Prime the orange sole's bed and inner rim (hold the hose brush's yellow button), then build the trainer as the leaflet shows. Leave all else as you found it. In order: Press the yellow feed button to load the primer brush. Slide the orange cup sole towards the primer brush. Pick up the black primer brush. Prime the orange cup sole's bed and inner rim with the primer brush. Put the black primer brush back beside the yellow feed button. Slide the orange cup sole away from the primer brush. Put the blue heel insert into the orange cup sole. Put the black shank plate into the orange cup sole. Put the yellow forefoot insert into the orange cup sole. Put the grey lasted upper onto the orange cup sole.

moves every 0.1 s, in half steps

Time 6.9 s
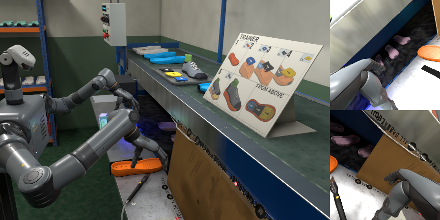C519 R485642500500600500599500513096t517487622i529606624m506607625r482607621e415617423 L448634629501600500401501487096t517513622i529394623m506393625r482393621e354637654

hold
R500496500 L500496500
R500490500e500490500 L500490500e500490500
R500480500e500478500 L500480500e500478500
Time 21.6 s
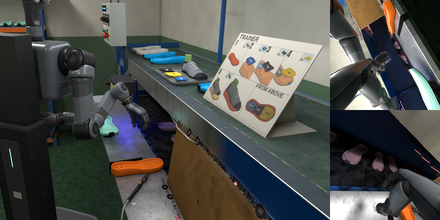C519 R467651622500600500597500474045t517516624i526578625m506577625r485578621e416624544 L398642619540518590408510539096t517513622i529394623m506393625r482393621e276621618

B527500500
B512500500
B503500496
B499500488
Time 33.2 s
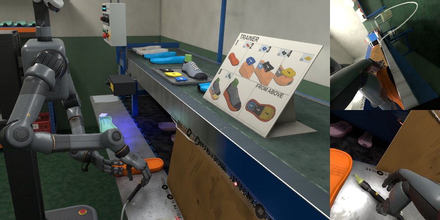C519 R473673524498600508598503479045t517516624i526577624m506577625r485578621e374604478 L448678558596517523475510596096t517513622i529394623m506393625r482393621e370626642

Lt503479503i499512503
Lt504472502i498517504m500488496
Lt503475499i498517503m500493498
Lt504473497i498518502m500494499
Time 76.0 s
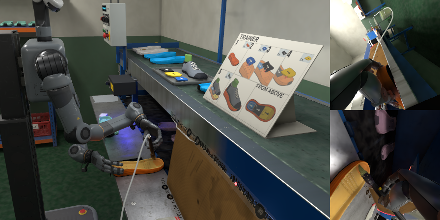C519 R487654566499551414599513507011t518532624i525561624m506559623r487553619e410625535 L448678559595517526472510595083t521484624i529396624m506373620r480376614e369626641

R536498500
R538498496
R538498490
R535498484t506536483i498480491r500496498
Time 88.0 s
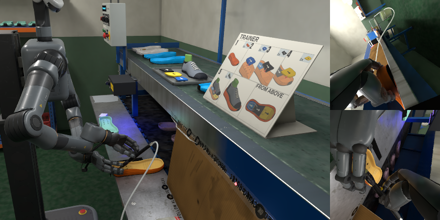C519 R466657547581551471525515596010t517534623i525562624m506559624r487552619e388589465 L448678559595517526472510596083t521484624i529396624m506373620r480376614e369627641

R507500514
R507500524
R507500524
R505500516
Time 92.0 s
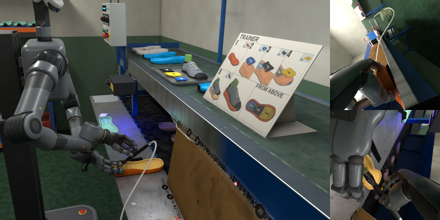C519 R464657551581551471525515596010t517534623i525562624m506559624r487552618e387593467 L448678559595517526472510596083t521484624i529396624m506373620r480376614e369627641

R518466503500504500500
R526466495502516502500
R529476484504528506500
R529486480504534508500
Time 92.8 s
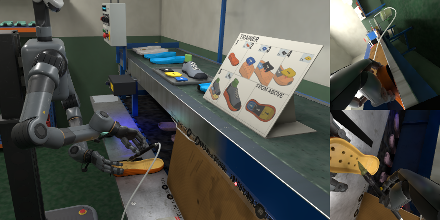C519 R473651543560560447558513581010t517534623i525562624m506559624r487552618e389600473 L448678559595517526472510596083t521484624i529396624m506373620r480376614e369627641

R519504477510536507500
R515508477512534505500e499526522
R511512477514534505500e497522520
R505516478518532505500
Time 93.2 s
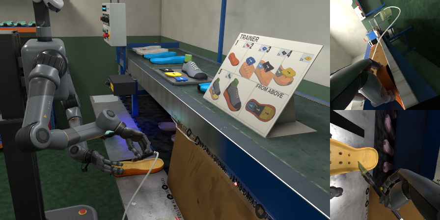C519 R476653538542568440576510564010t517534623i525562624m506559624r487552618e389606478 L448678559595517526472510596083t521484624i529396624m506373620r480376614e369627641

R503518480518532505500
R499522480518532505500
R499522480520530503500
R497524480522530503500
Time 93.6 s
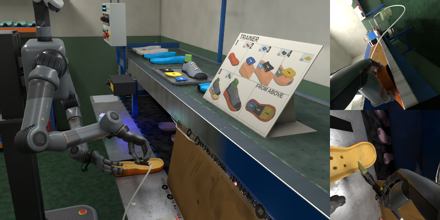C519 R476658534525578443589505546010t517534623i525562624m506559624r487552618e384610482 L448678559595517526472510596083t521484624i529396624m506373620r480376614e369627641

R497524478520530503500
R497524478520530503500
R497524478520530503500
R497524478520530503500
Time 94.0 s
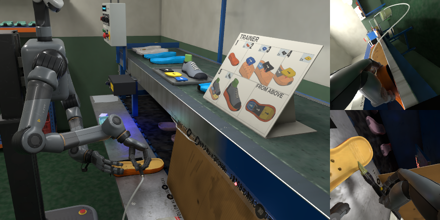C519 R474664530511587452597502525010t517534623i525562624m506559624r487552618e380613486 L448678559595517526472510595083t521484624i529396624m506373620r480376614e369627641

R497524478520530503500
R497524478520530503500
R497526478520530505500
R495526478520530505500e487508515
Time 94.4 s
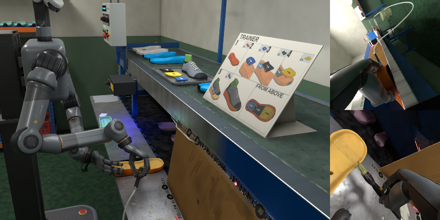C519 R473669525498594465600503502010t517534623i525562624m506559624r487552618e376615491 L448678559595517526472510595083t521484624i529396624m506373620r480376614e369627641

R495524476522530503500e487506513
R497524476524528501500e483504513
R499524480526524499500e481502511
R501522484530516494500
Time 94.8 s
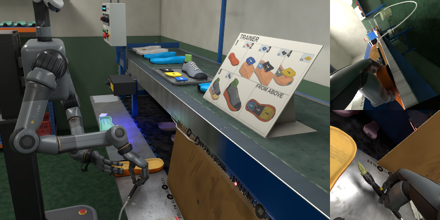C519 R473675521492598484598506482010t517534623i525562624m506559624r487552618e372616493 L448678559595517526472510595083t521484624i529396624m506373620r480376614e369627641

R501520488532508492500
R502516492530504490500
R502516494524502491500t506535483i498474488m500489496
R502518496514500493500
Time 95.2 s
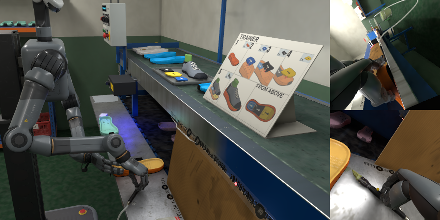C519 R473678520498600505598503479000t519542621i524553621m506558624r487551618e367614492 L448678559595517526472510596083t521484624i529396624m506373620r480376614e369627641

R498524500t503527485i499488495m500490495r500501501
R498526500t503521489i499491497m500491495
Rt502517492i499493498m500492496r500501501
R496526498500500504500t502512495i500496499m500493497
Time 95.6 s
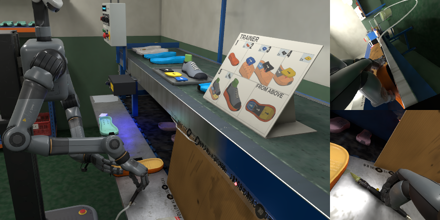C519 R474678520500600507598502479000t517543621i524553622m506558625r487552619e366614493 L447678559595517526472510596083t521484624i529396624m506373620r480376614e369627641

Rt501507498i500498500m500495498r500501501
Rt501502500i500501501m500496499r500501501
R496526498t500498501i500503501m500498499r500502501
hold
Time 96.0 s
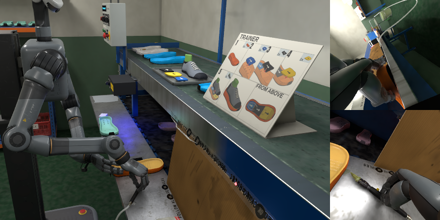C519 R474679520500600508598502479000t517541621i524555623m506558625r487554620e366614493 L448678559595517526472510596083t521484624i529396624m506373620r480376614e369627641

hold
hold
hold
hold
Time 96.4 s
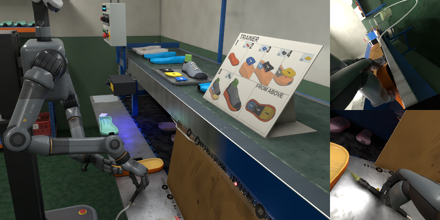C519 R474679520500600508598502479000t517541621i524556623m506559625r487555621e366614493 L448678559595517526472510596083t521484624i529396624m506373620r480376614e369627641

hold
hold
hold
hold
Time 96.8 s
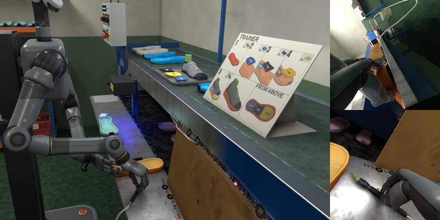C519 R474679520499600508598502479000t517541621i524556623m506559625r487555621e366614493 L448678559595517526472510596083t521484624i529396624m506373620r480376614e369627641

hold
hold
hold
hold
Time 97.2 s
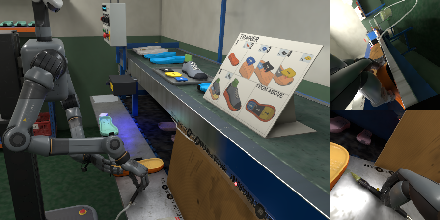C519 R474679520499600508598502479000t517541621i524556623m506559625r487555621e366614493 L448678559595517526472510596083t521484624i529396624m506373620r480376614e369627641

hold
hold
hold
hold
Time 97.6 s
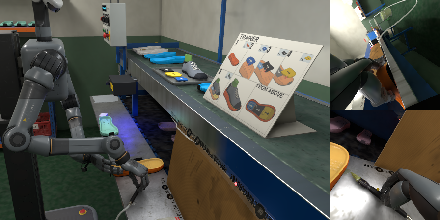C519 R474679520499600508598502479000t517541621i524556623m506559625r487555621e366614493 L448678559595517526472510596083t521484624i529396624m506373620r480376614e369627641

hold
R496504498t500498501i500501501m500499500r500501500
R498482500t500490502i501508501m500505500r499508501
R507450512500498500500t500480502i502516501m500510500r499513501
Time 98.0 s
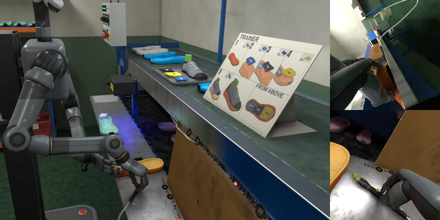C519 R473677520498600508598503479004t517538622i525559624m506559624r487557621e366614492 L448678559595517526472510596083t521484624i529396624m506373620r480376614e369627641

R515420525500496500500t500478501i502518500m500518500r499516500
R522408537498494500500i501513500
R528406547498492500500r499510499e547504488
R531408550498492500500m500503500e558506491
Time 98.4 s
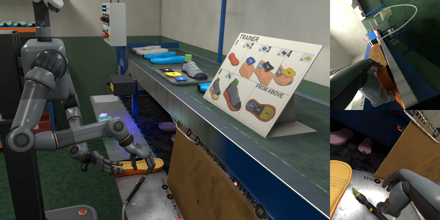C519 R478659527498600507598503483043t517517623i526577624m506577624r485574621e372614490 L448678559595517526472510596083t521484624i529396624m506373620r480376614e369627641

R531406550498492500500e566510499
R527404551500492500500e570512502
R525404549500492500500
R522402545498492500500
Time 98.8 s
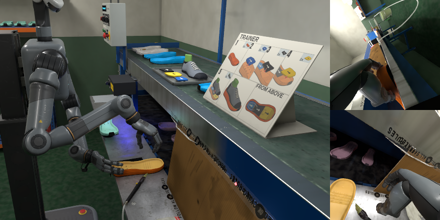C519 R484638538498600506599502489044t517516623i526577625m506578624r485578621e387616490 L448678559595517526472510596083t521484624i529396624m506373620r480376614e369627641

R518400543498492500500
R512398543498490498500
R508396542500490498500
R504396538500490500500
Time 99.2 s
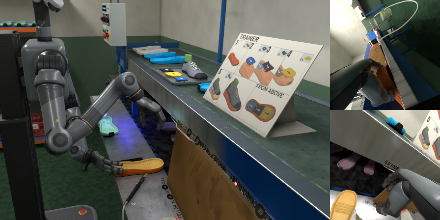C519 R486616547499600504600501496044t517516623i526577625m506578624r485578621e406617494 L448678559595517526472510596083t521484624i529396624m506373620r480376614e369627641

R500396534498490500500
R498398534498490500500e598472529
R500398536500490500500e602436491
R502398536500490500500e604390451
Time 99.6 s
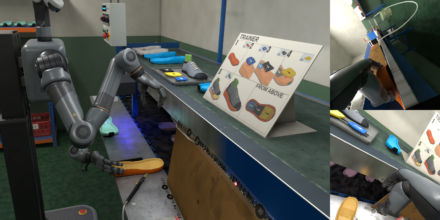C519 R486594555499600503600501503044t517516623i526577625m506578624r485578621e427609498 L448678559595517526472510595083t521484624i529396624m506373620r480376614e369627641

R504398538498490500500e597368445
R512406547498490500500e589378479
R527416561500492500500e579396514
R548436574502492500500e567404525
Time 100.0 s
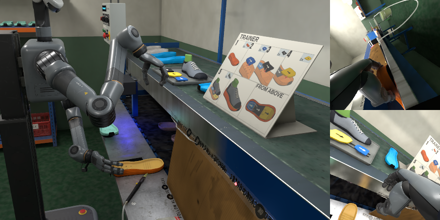C519 R489574564499600500600501510044t517516623i526577625m506578624r485578621e447583493 L448678559595517526472510595083t521484624i529396624m506373620r480376614e369627641

R564460581502492500500e555404527
R572480580500494500500e546410530
R576490580502496498500e538422538
R578496580502496498500e535450554
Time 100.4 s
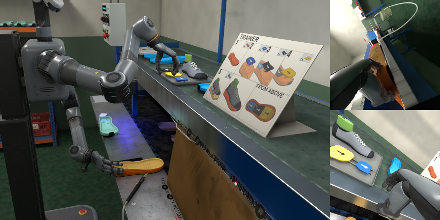C519 R504567581499600499599501514044t517516623i526577625m506578624r485578621e458564501 L448678559595517526472510595083t521484624i529396624m506373620r480376614e369627641

R578498582502494498500e534474572
R576500582502494498500e530484581
R572500576502496498500
R557500561502496498500
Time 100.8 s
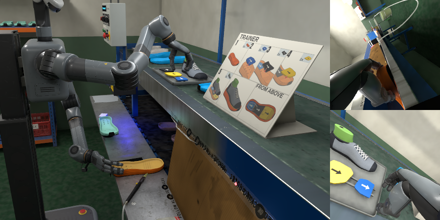C519 R519566598499600499598501517044t517516623i526577625m506578624r485578621e464558517 L448678559595517526472510595083t521484624i529396624m506373620r480376614e369627641

R542502544
R523504523
hold
R502502498
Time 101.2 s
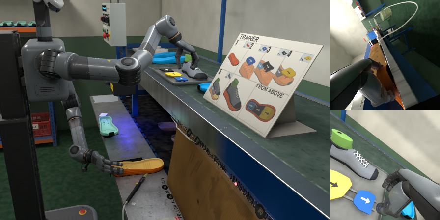C519 R525566604500600500598500519044t517516623i526577625m506578624r485578621e465557524 L448678559595517526472510595083t521484624i529396624m506373620r480376614e369627641

hold
hold
R500502502
hold
